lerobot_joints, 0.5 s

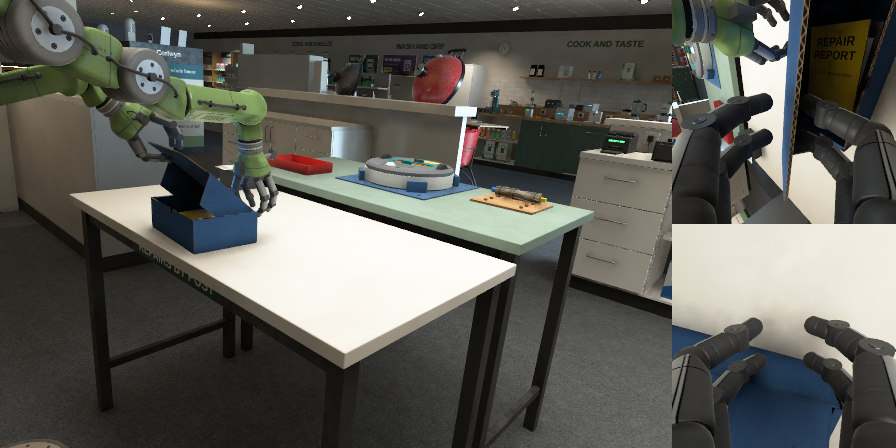R joints -12 32 27 27 156 89 -117, 665 -64 72, 17 7 -98, 21 -98 -3, 36, tips 18 -26 147, 18 26 147, -18 26 147, -18 -25 146. L joints -40 -49 69 87 -9 -79 62, 477 18 216, 77 -3 -64, -64 2 -77, 22, tips 18 20 145, 18 -18 145, -18 -18 145, -18 18 145. Torso joints 795. Base. Camera -56 -1027 389, 70 65 -28, 69 -72 7
{"right_j1.pos": -12.1, "right_j2.pos": 31.9, "right_j3.pos": 26.7, "right_j4.pos": 26.7, "right_j5.pos": 155.8, "right_j6.pos": 89.1, "right_j7.pos": -116.7, "right_grip.pos": 28, "right_thumb_x.pos": 18.3, "right_thumb_y.pos": -25.7, "right_thumb_z.pos": 147.0, "right_index_x.pos": 18.4, "right_index_y.pos": 25.8, "right_index_z.pos": 146.8, "right_middle_x.pos": -18.4, "right_middle_y.pos": 26.2, "right_middle_z.pos": 146.5, "right_ring_x.pos": -18.4, "right_ring_y.pos": -25.2, "right_ring_z.pos": 146.5, "left_j1.pos": -40.3, "left_j2.pos": -49.5, "left_j3.pos": 68.8, "left_j4.pos": 87.3, "left_j5.pos": -8.7, "left_j6.pos": -78.6, "left_j7.pos": 62.4, "left_grip.pos": 18, "left_thumb_x.pos": 18.5, "left_thumb_y.pos": 20.4, "left_thumb_z.pos": 145.2, "left_index_x.pos": 18.4, "left_index_y.pos": -17.7, "left_index_z.pos": 145.2, "left_middle_x.pos": -18.4, "left_middle_y.pos": -18.2, "left_middle_z.pos": 145.0, "left_ring_x.pos": -18.4, "left_ring_y.pos": 18.1, "left_ring_z.pos": 145.1, "t1.pos": 794.7, "forward.pos": 0.0, "left.pos": 0.0, "turn_left.pos": 0.0}

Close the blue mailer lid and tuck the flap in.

{"right_j1.pos": -12.0, "right_j2.pos": 31.6, "right_j3.pos": 27.0, "right_j4.pos": 26.8, "right_j5.pos": 155.8, "right_j6.pos": 89.1, "right_j7.pos": -116.8, "right_grip.pos": 28, "right_thumb_x.pos": 18.3, "right_thumb_y.pos": -25.6, "right_thumb_z.pos": 146.9, "right_index_x.pos": 18.4, "right_index_y.pos": 25.9, "right_index_z.pos": 146.7, "right_middle_x.pos": -18.4, "right_middle_y.pos": 26.2, "right_middle_z.pos": 146.8, "right_ring_x.pos": -18.4, "right_ring_y.pos": -27.2, "right_ring_z.pos": 146.5, "left_j1.pos": -42.4, "left_j2.pos": -52.5, "left_j3.pos": 63.3, "left_j4.pos": 91.8, "left_j5.pos": -19.1, "left_j6.pos": -68.7, "left_j7.pos": 64.3, "left_grip.pos": 23, "left_thumb_x.pos": 18.5, "left_thumb_y.pos": 22.9, "left_thumb_z.pos": 146.3, "left_index_x.pos": 18.4, "left_index_y.pos": -21.9, "left_index_z.pos": 146.7, "left_middle_x.pos": -18.4, "left_middle_y.pos": -22.6, "left_middle_z.pos": 146.5, "left_ring_x.pos": -18.4, "left_ring_y.pos": 22.3, "left_ring_z.pos": 146.6, "t1.pos": 794.8, "forward.pos": 0.1, "left.pos": 0.0, "turn_left.pos": 0.0}
